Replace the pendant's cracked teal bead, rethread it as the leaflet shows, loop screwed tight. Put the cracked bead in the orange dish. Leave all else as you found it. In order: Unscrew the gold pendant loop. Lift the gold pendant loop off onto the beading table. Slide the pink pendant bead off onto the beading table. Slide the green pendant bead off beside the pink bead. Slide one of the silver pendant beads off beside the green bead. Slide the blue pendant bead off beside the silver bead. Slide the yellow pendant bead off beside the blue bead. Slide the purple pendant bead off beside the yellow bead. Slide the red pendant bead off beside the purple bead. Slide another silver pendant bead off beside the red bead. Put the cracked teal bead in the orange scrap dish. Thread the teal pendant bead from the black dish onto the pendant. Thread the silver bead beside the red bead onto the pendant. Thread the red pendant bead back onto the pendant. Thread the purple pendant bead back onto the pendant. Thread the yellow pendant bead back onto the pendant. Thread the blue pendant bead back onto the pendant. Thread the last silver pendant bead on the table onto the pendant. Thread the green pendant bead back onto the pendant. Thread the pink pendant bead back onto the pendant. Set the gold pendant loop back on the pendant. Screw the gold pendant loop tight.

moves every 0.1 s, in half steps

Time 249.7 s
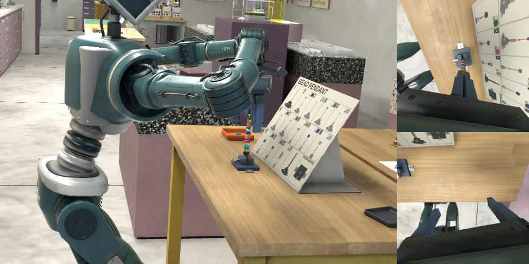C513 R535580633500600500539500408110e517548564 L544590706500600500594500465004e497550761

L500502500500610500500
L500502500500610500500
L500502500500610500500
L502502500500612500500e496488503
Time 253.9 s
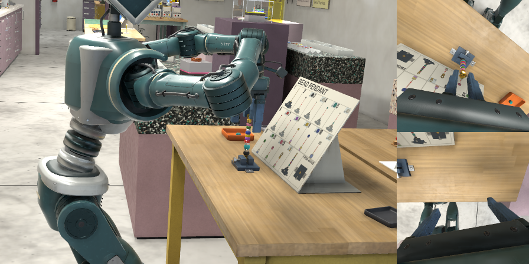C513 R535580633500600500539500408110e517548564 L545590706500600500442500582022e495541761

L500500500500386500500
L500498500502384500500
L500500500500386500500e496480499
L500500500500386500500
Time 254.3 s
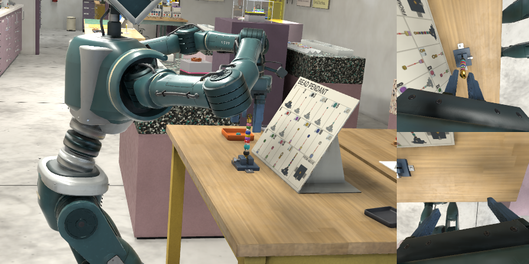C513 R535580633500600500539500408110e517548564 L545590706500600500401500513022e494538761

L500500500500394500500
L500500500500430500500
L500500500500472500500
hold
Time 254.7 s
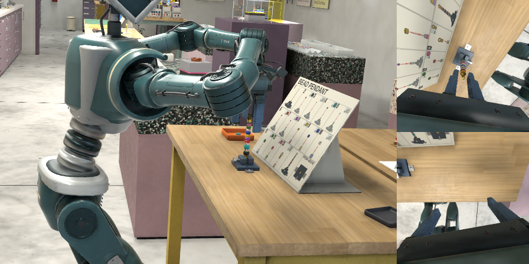C513 R535580633500600500539500408110e517548564 L545590706500600500407500463022e494536761

L500500500500500500478
hold
hold
L500500500
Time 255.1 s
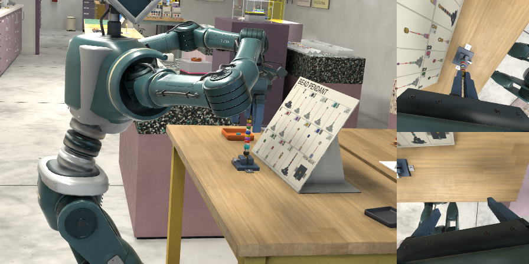C513 R535580633500600500539500408110e517548564 L544590706500600500407500463004e494536761

hold
hold
L500500500500508500500
L500500500500546500500
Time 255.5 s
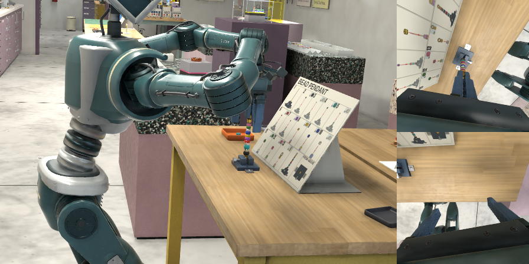C513 R535580633500600500539500408110e517548564 L544590706500600500405500467004e494536761

L500500500500588500500
L500500500500610500500
L500500500500614500500
L500500500500616500500
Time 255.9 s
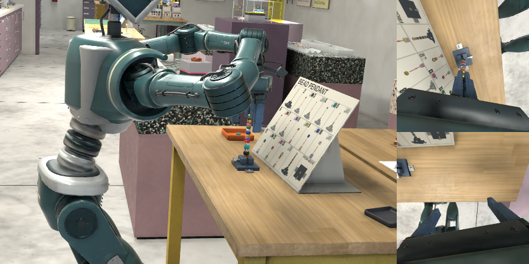C513 R535580633500600500539500408110e517548564 L544590706500600500409500542004e495539761

L500500500500616500500
L500500500500616500500
L500500500500614500500
L500500500500616500500
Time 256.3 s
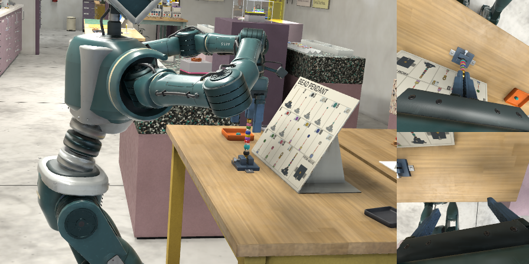C513 R535580633500600500539500408110e517548564 L544590706500600500470500595004e495541761

L500500500498616500500
L500500500500614500500
L500500500500612500500
L500500500500614500500
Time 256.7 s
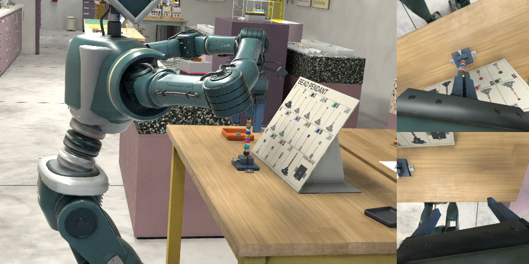C513 R535580633500600500539500408110e517548564 L544590706500600500549500587004e496543761

L500500500498616500500
L500500500498616500500
L500500500500614500500
L500500500500614500500
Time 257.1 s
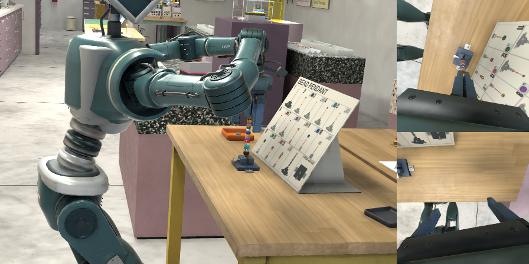C513 R535580633500600500539500408110e517548564 L544590706500600500597500523004e496545761

L500500500498614500500
L500500500498614500500
L500500500500614500500
L500500500500616500500
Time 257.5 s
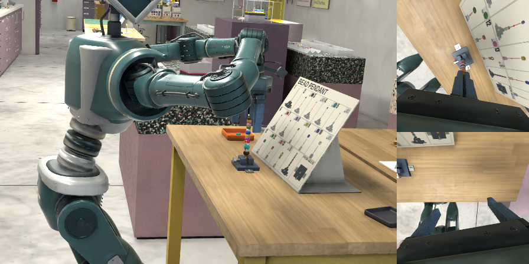C513 R535580633500600500539500408110e517548564 L544590706500600501583500444004e496547761

L500500500498614500500
L500500500498614500500
L500500500500614500500
L500500500500614500500
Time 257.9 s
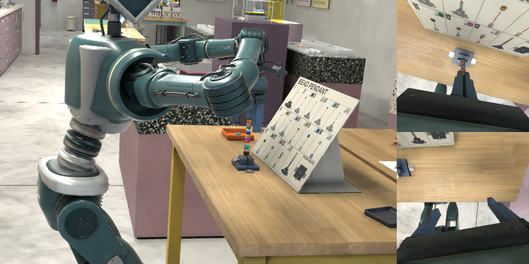C513 R535580633500600500539500408110e517548564 L544590706500600500516500401004e496548761

L500500500500608500500
L500500500500570500500
hold
hold
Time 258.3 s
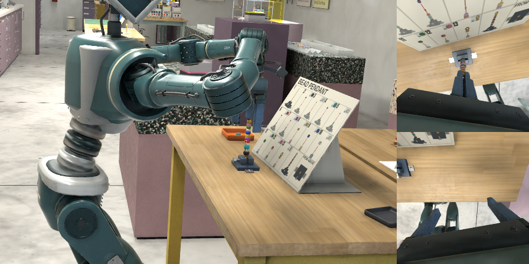C513 R535580633500600500539500408110e517548564 L544590706500600500475500403004e496548761

hold
L500500500500546500500
L500500500500584500500
L500500500500566500500
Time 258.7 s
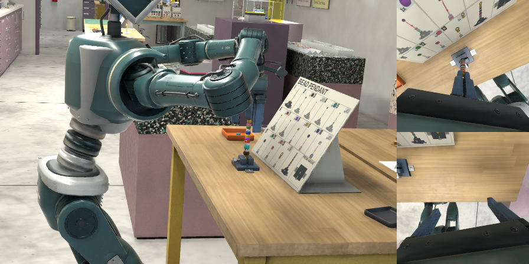C513 R535580633500600500539500408110e517548564 L544590706500600500442500418004e496549761

L500500500500526500500
hold
hold
L500500500500500500518
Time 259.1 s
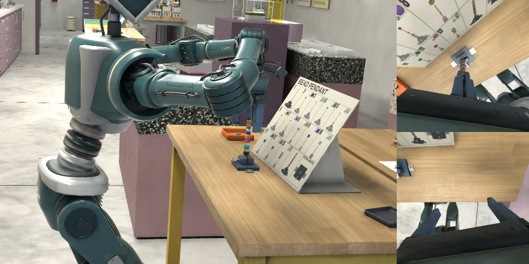C513 R535580633500600500539500408110e517548564 L544590706500600500438500421005e496549761

hold
hold
hold
L500500500500492500500
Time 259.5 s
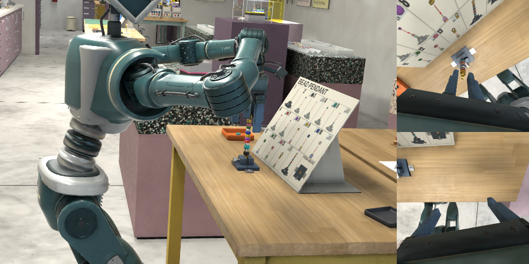C513 R535580633500600500539500408110e517548564 L544590706500600500439500421022e496549761

L500500500500454500500
L500500500500414500500
L500500500500392500500
L500500500500386500500
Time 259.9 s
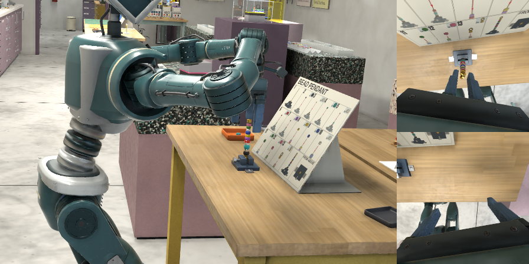C513 R535580633500600500539500408110e517548564 L544590706500600500495500400022e496548761

L500500500500386500500
L500500500500386500500
L500500500500386500500
L500498500500384500500
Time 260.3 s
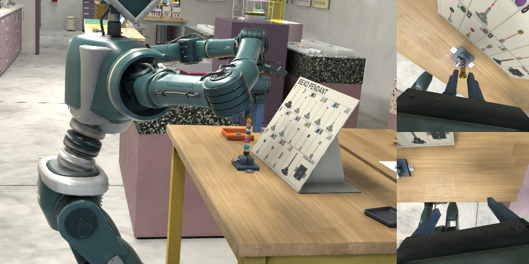C513 R535580633500600500539500408110e517548564 L544590706500600500570500428022e496547761

L500498500500384500500
L500500500500386500500
L500502500500386500500
L500500500500386500500
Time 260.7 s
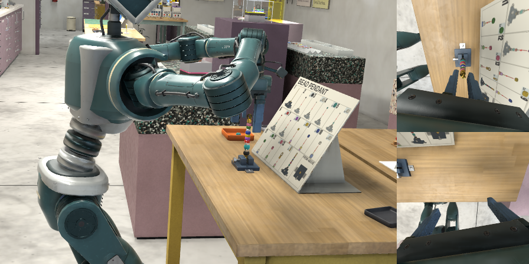C513 R535580633500600500539500408110e517548564 L544590706500600500600500503022e496546761

L500500500500384500500
L500500500500386500500
L500500500500386500500
L500500500500386500500
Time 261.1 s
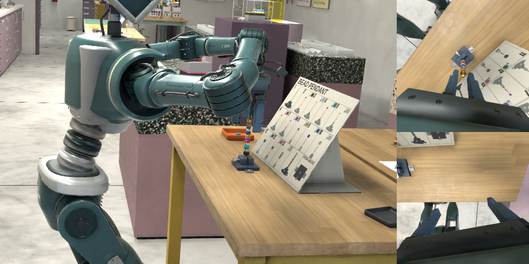C513 R535580633500600500539500408110e517548564 L544590706500600500566500575022e496545761

L500500500500386500500
L500500500500386500500
L500500500500384500500
L500500500500386500500e498484498
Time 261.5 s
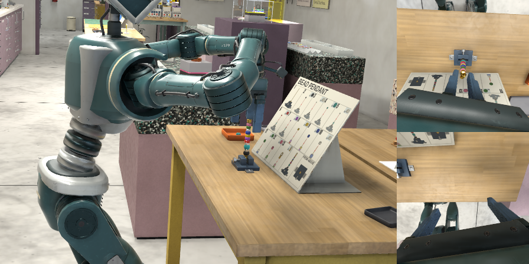C513 R535580633500600500539500408110e517548564 L544590706500600500490500600022e496543762

L500500500500384500500
L500498502500384500500
L500500500500386500500
L500500500500386502500
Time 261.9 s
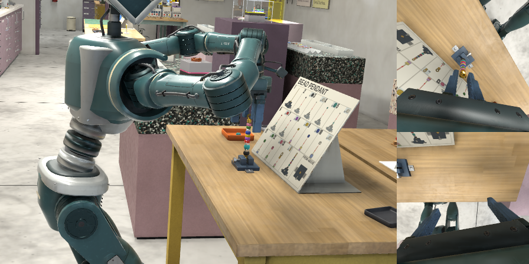C513 R535580633500600500539500408110e517548564 L544590706500600500420500560022e495540762

L500500500500386502500
L500500500500386500500
L500500500500384500500
L500500500500392500500
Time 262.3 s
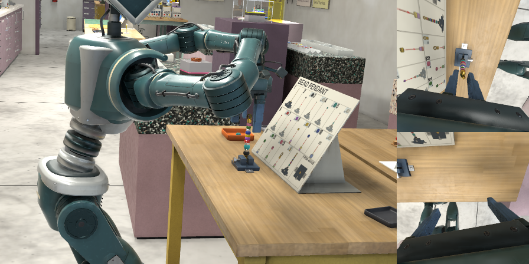C513 R535580633500600500539500408110e517548564 L544590706500600500402500482022e494538761

L500500500500432500500
L500500500500474500500
hold
L500500500500500500478
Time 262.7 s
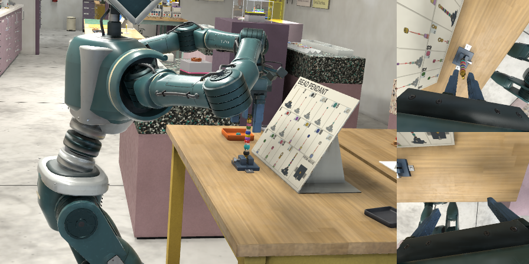C513 R535580633500600500539500408110e517548564 L544590706500600500407500462022e494537761

L500500500
hold
hold
L500500500500508500500
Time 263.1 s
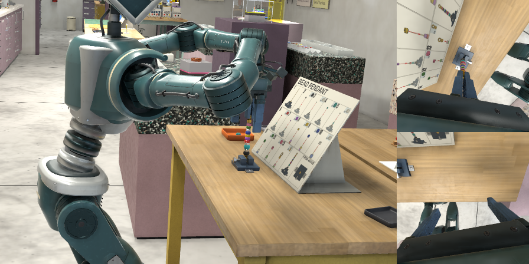C513 R535580633500600500539500408110e517548564 L544590706500600500407500463004e494537761

L500500500500546500500
L500500500500588500500
L500500500500610500500
L500500500500614500500
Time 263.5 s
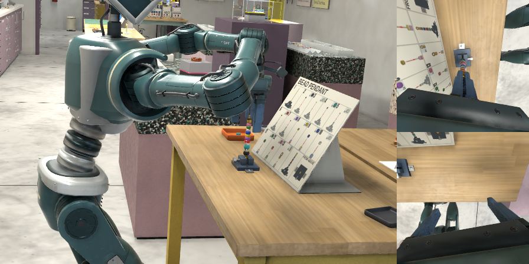C513 R535580633500600500539500408110e517548564 L544590706500600500403500523004e494539761

L500500500500614500500
L500500500500616500500
L500500500500614500500
L500500500500616500500
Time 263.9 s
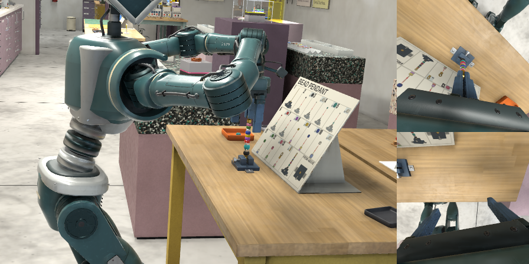C513 R535580633500600500539500408110e517548564 L544590706500600500451500587004e495541761

L500500500500616500500
L500500500500616500500
L500500500498612500500
L500500500498614500500
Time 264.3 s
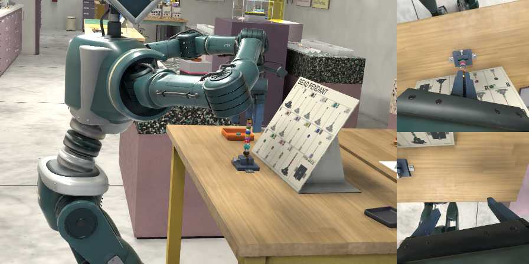C513 R535580633500600500539500408110e517548564 L544590706500600500531500595004e496543761

L500500500498616498500
L500500500500614498500
L500500500500614500500
L500500500500614500500
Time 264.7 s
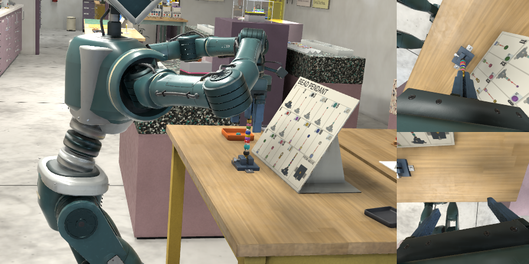C513 R535580633500600500539500408110e517548564 L544590706500600500591500542004e496545761

L500500500498616500500
L500500500498614500500
L500500500500614500500
L500500500500616500500
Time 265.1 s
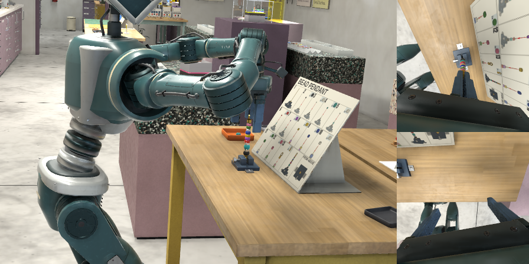C513 R535580633500600500539500408110e517548564 L544590706500600501593500462004e496547761

L500500500498614500500
L500500500498614500500
L500500500500614500500
L500500500500614500500
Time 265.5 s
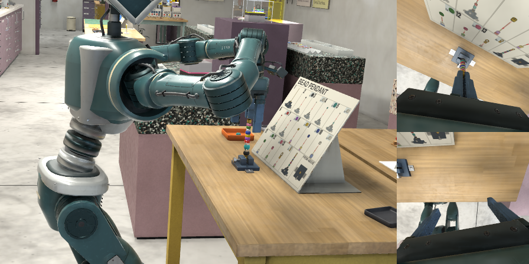C513 R535580633500600500539500408110e517548564 L545590706500600500536500407004e496548762

L500500500500614500500
L500500500500614500500
L500500500500616500500
L500500500500608500500
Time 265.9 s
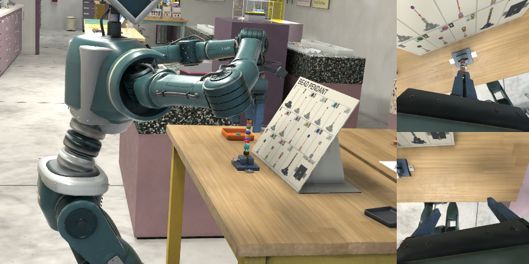C513 R535580633500600500539500408110e517548564 L545590706500600500456500410004e496549761

L500500500500570500500
hold
hold
L500500500500500500500
L500500500500500500518
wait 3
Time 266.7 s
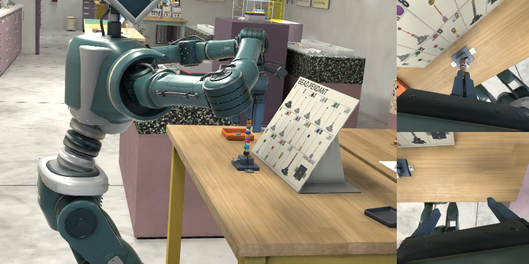C513 R535580633500600500539500408110e517548564 L545590706500600500438500421004e496549761

hold
hold
hold
hold
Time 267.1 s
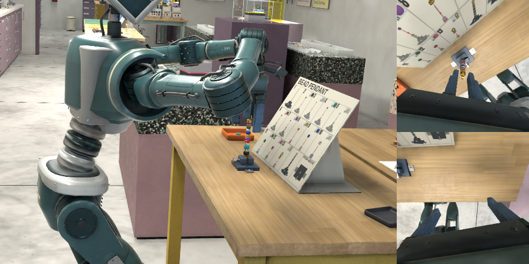C513 R535580633500600500539500408110e517548564 L545590706500600500438500421022e496549761

L500500500500492500500
L500500500500454500500
L500500500500414500500
L500500500500392500500
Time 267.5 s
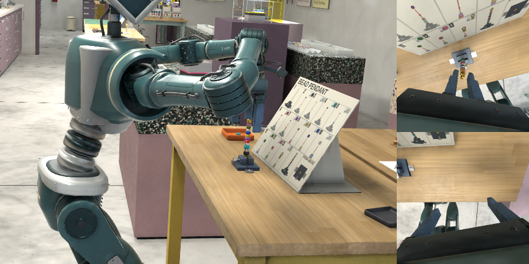C513 R535580633500600500539500408110e517548564 L545590706500600500475500403022e496549761

L500500500500386500500
L500500500500384500500
L500500500500386500500
L500500500500386500500
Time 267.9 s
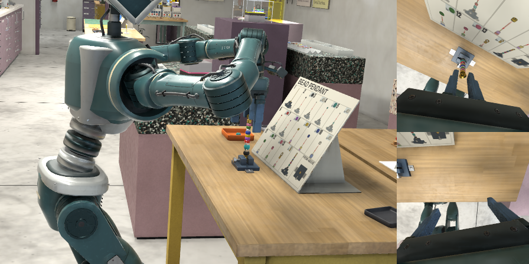C513 R535580633500600500539500408110e517548564 L544590706500600500554500416022e496548761

L500500500500386500500
L500500500500384500500
L500500500500386500500
L500500500500386500500
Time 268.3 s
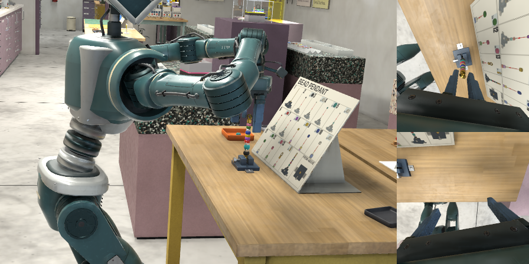C513 R535580633500600500539500408110e517548564 L544590706500600500598500482022e496547761

L500500500500386500500
L500500500500384500500
L500500500500384500500
L500500500500386500500
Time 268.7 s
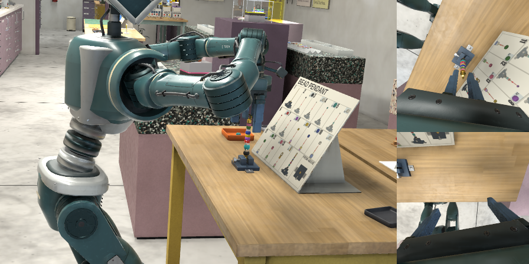C513 R535580633500600500539500408110e517548564 L544590706500600500580500560022e496546761

L500500500500384500500
L500500500500386500500
L500500500500386500500e496484501
L500500500500384500500
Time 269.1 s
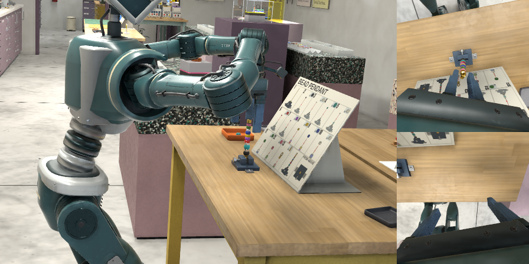C513 R535580633500600500539500408110e517548564 L545590706500600500510500599022e496544761

L500500500500386500500
L500498502500386500500
L500500500500384500500
L500500500500386500500
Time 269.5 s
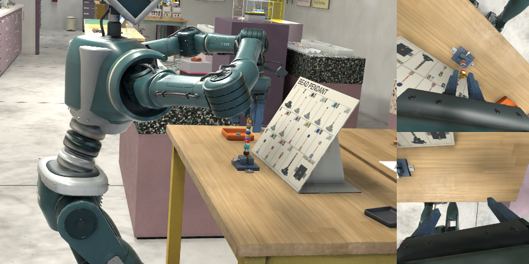C513 R535580633500600500539500408110e517548564 L545590706500600500434500575022e495541762

L500500500500388500500
L500500500500386502500
L500500500500386502500
L500500500500386500500
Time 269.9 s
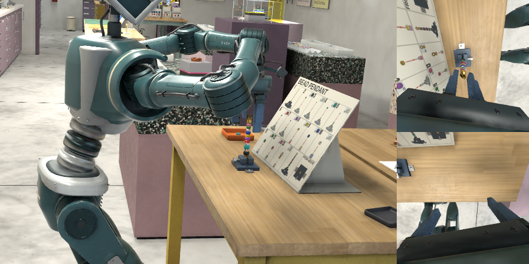C513 R535580633500600500539500408110e517548564 L545590706500600500400500503022e495539761

L500500500500392500500
L500500500500430500500
L500500500500472500500
hold
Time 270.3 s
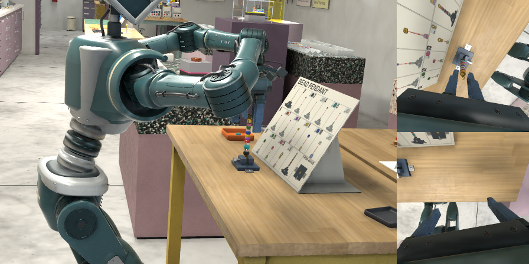C513 R535580633500600500539500408110e517548564 L544590706500600500407500462022e494537761

L500500500500500500478
hold
hold
hold
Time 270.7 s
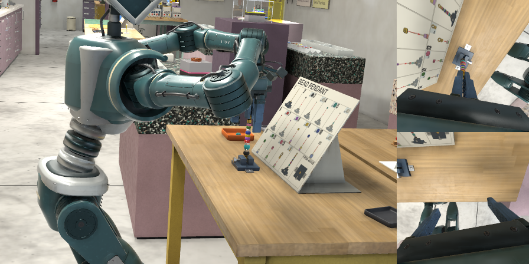C513 R535580633500600500539500408110e517548564 L544590706500600500407500463004e494537761

hold
hold
L500500500500508500500
L500500500500546500500
L500500500500588500500
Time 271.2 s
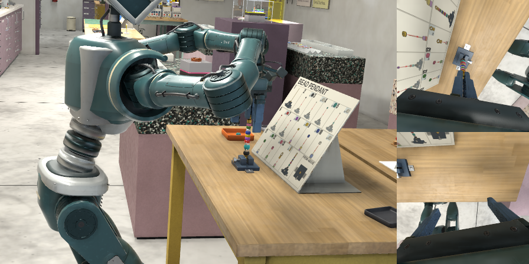C513 R535580633500600500539500408110e517548564 L544590706500600500403500475004e494537761

L500500500500610500500
L500500500500614500500
L500500500500614500500
L500500500500614500500
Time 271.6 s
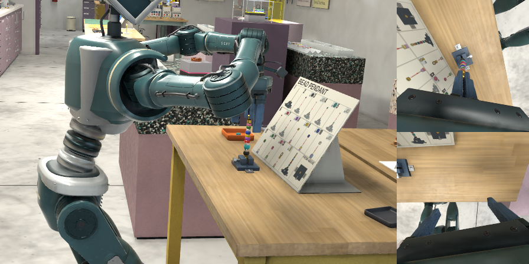C513 R535580633500600500539500408110e517548564 L544590706500600500415500552004e495540761

L500500500500614500500
L500500500500614500500
L500500500498614500500
L500500500498614500500
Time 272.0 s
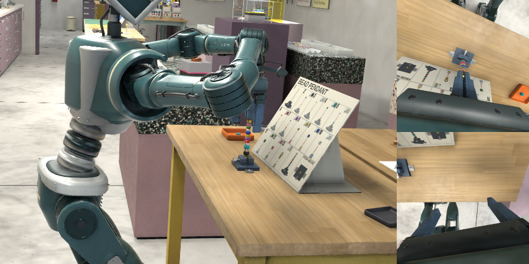C513 R535580633500600500539500408110e517548564 L544590706500600500479500598004e495543761

L500500500500616498500
L500500500500614500500
L502500500500614500500
L502500500498614500500
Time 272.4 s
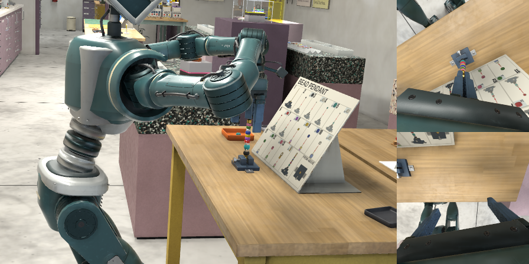C513 R535580633500600500539500408110e517548564 L544590706500600501558500581004e496545761

L500500500498614500500
L500500500500614500500
L500500500500614498500
L500500500498614500500
